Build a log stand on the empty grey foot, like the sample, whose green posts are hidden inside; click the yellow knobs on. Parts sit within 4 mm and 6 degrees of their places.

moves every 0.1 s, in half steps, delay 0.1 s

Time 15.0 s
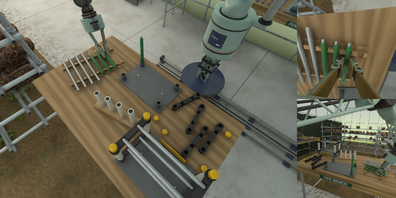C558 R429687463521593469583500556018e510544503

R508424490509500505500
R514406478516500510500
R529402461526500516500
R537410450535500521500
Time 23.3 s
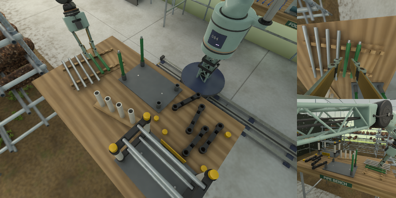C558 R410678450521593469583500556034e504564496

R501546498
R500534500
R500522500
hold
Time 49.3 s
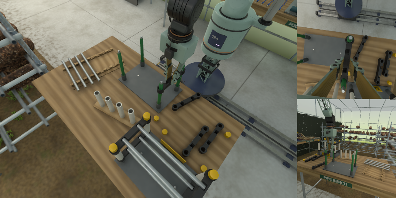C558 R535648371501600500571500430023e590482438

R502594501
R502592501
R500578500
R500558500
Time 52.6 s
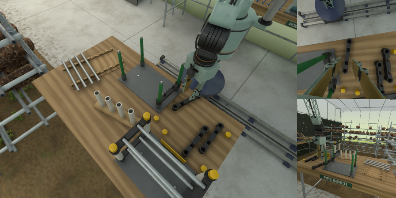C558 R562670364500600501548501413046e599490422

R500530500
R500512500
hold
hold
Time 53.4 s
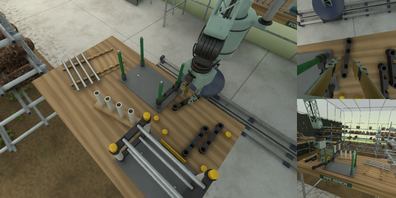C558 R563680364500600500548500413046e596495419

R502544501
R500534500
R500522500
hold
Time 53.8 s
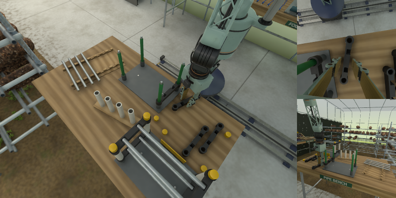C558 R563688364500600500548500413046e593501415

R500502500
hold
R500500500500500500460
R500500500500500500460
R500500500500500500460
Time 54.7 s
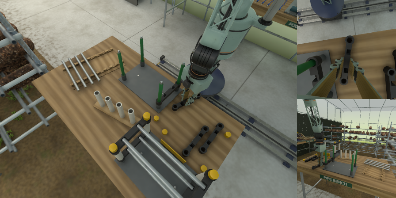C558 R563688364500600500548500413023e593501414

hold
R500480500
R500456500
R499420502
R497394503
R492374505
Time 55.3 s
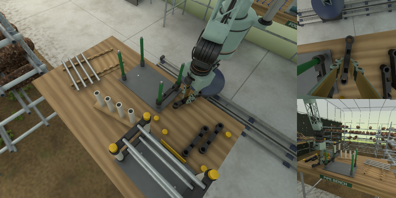C558 R563680364500600499548500413023e596495418

R486366510
R477366515503498499500
R471364521
R458370527503496499500
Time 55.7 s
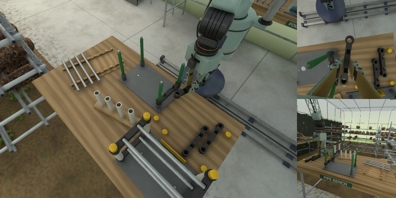C558 R560654366500600499549499413023e602480432

R449378535503494499500
R432390546503494499500
R420404556502492501500
R404426565502490501500
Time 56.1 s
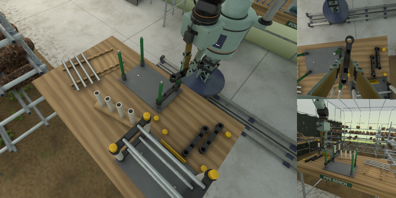C558 R550628373500600499552499415023e604469447

R395448573502490501500
R387474578502490501500
R385494582502490501500
R385508582503490503500
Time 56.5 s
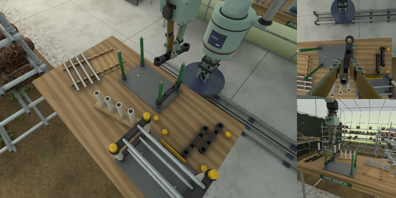C558 R530617388501600499558498419023e597466459

R384514579503490503500
R384516579503488503500
R385518582503488503500
R389520579501490504500
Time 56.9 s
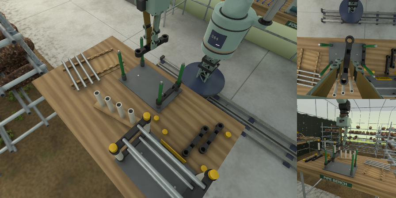C558 R507618404502600499564498424023e584470465

R395520573501490504500
R414518561501492504500
R438516543502494505500
R465512528
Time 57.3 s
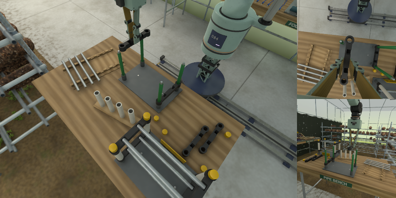C558 R486622419502600499570497428023e571475471

R478510513
hold
hold
R500500500
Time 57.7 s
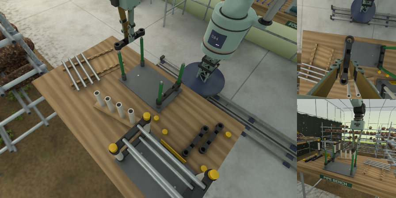C558 R481624423500600500571500429023e569477472

hold
R500502500
R500514500
R500528500
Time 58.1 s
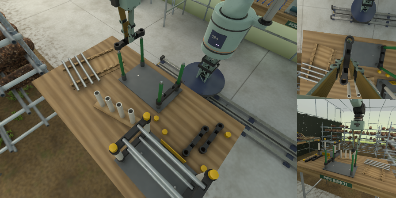C558 R481624423500600500571500429023e569477472

R500538500
R500542500500498500500
R500550500
R500560500
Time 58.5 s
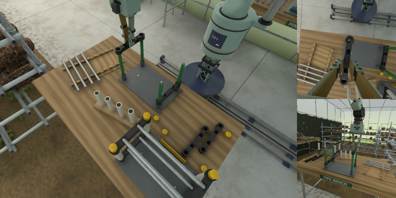C558 R481632423500600500571500430023e566480470

R500574500
R501586503
R499594502
R502594501
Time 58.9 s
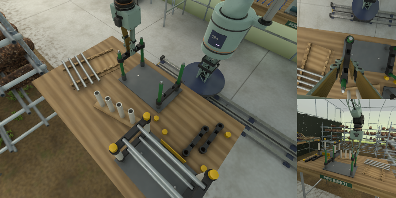C558 R481648423501600500571500430023e560486467

R500594500
R500592500
R500578500
R502560501499498502500
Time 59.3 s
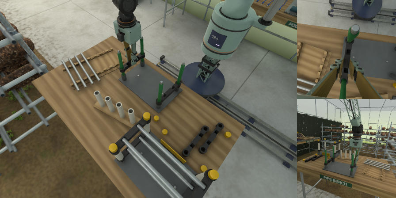C558 R481668423501600500571500430023e552496463

R502538501
R500520500
R500506500
hold
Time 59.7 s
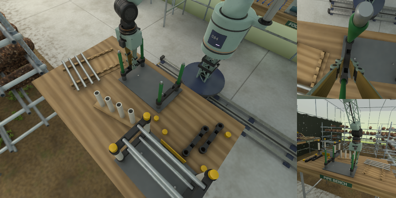C558 R481675423500600500572500431023e549501461

hold
hold
R500500500500500500523
hold
hold
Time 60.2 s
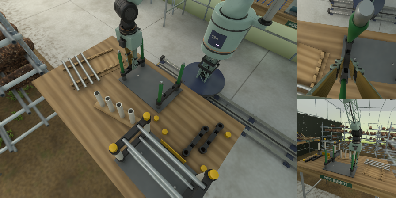C558 R481675423500600500572500431023e549501461

hold
hold
hold
hold
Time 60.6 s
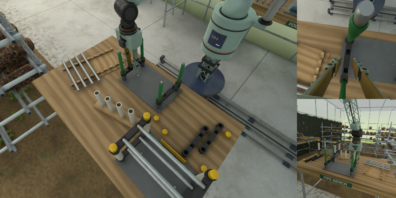C558 R481675423500600500572500431046e549501461

hold
R496482501500498500500
R487464502500494500500
R466452507500482500500
R439456510501468498500
R408470514501452498500
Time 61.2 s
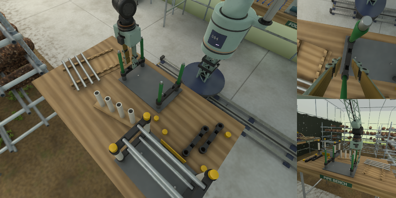C558 R478669424499600500576501435046e550499463

R386486516500442500488
R373506516500434500500
R368516518499430502500
R365524520499430502500
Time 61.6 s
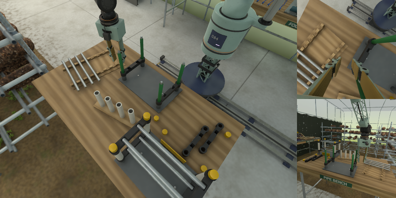C558 R457665427501600500595499468044e540508466

R365530520499430504500
R366532518498432506500
R372532518498434506500
R388530515498442506500
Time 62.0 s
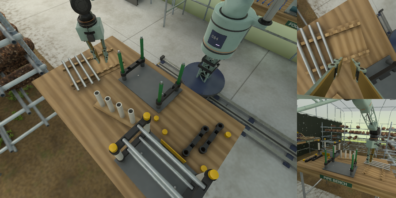C558 R430670431503600501598497518034e525530469

R406530513498452506500
R431524509498466506500
R451518506498476506500
R471514502500486506500
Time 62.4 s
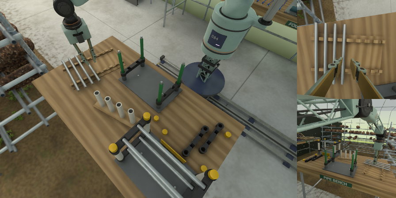C558 R411675434503600500586497550034e514552471

R484510503501492504500
hold
hold
R500500500
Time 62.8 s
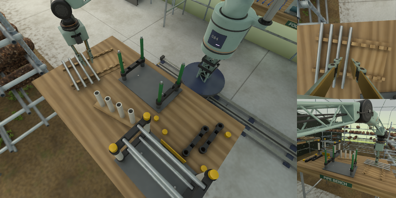C558 R407677434501600500582499557034e512558471

hold
R500504500
R500516500499500502500
R499532502
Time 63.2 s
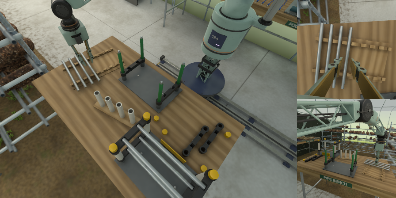C558 R407677434501600500582499557034e513557471

R499542502
R500542500
R500532500
R500520500
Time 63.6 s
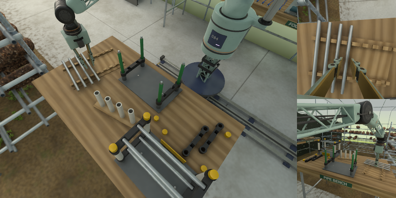C558 R407684434500600500582500557034e512560471

R500508500
hold
hold
R500498500500500500466
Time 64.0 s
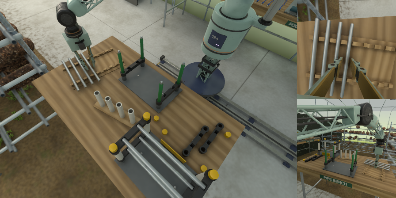C558 R407687434500600500582500557034e511562471

hold
hold
hold
hold
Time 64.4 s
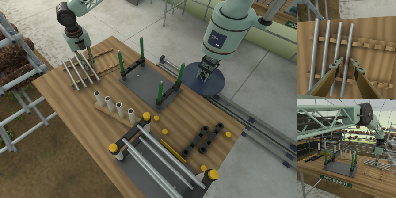C558 R407687434500600500582500557021e511561471

hold
hold
hold
R500482500
R500460500
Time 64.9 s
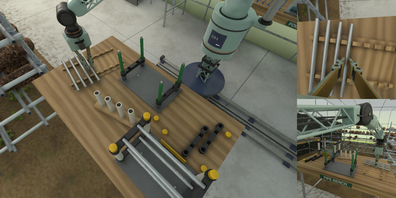C558 R407687434500600500582500557014e511561471

R503426497
R510402495
R520382490
R533376486501498498500
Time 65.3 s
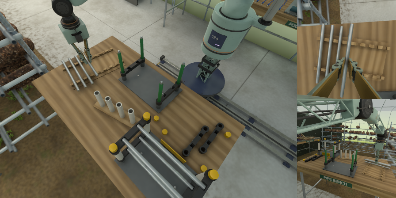C558 R408671434499600500582501557014e514552471

R548382479499496497500
R563386474499496496500
R578396466499496496500
R586408461501494496500
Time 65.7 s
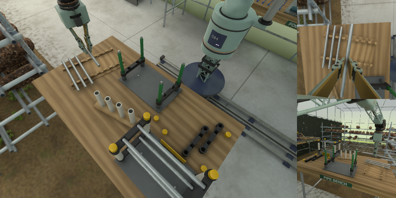C558 R418647429499600499581502558014e523531471

R598422457501494496500
R604430453499494496500
R611444451500494494500
R614452450500492494500
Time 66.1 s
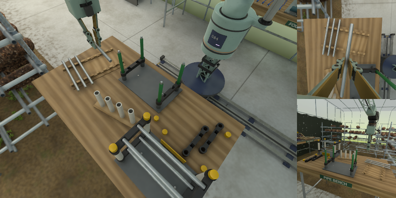C558 R438632420499600498579502561014e538509468

R616462448500492494500
R619470447498492493500
R620480445498492493500
R620492445498492495500
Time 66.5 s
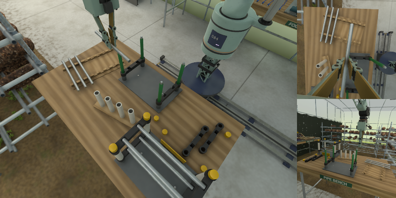C558 R462624409500600498576502566014e554493465

R620508445499492496500
R619526447499494496500
R609552450500494494500
R596574458498494493500
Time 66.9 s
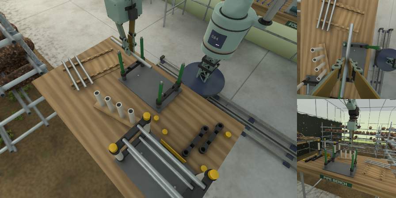C558 R486627398501600497572501569014e568483460

R574598465498494495500
R556612474
R536618483
R522612491
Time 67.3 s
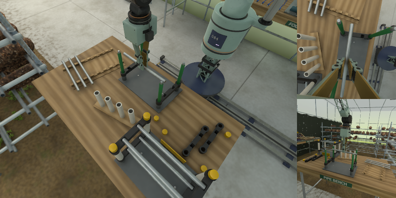C558 R501647392503600497570500571014e570486452

R512586496
R505560498498498499500
R502534501
R500520500
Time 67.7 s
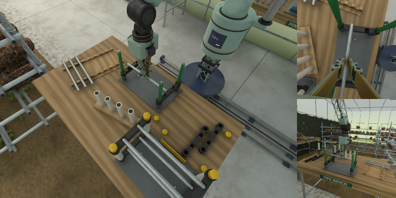C558 R503664391504600497570500572014e565495446

R502508501
hold
hold
hold
R500506500
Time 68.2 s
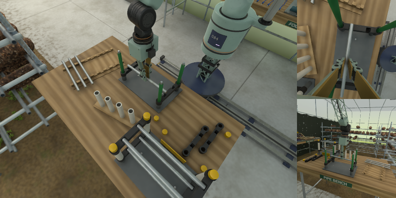C558 R503665391504600496569500572014e564496445

R500516500
R500524500
R499524502
R497520503
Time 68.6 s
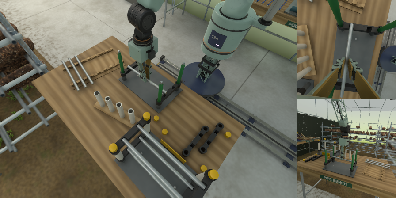C558 R503668391504600497569500572014e563498445

R496518505
R497516503501502503500
R500514500502502505500
R501512498504500506500
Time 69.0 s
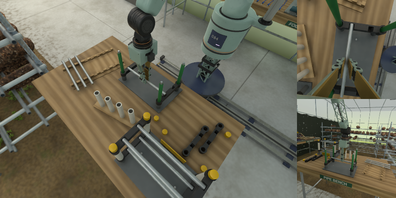C558 R502672392504600497570500572014e561500444

R501512498506500506500
R501508498
R503504499503500503500
hold
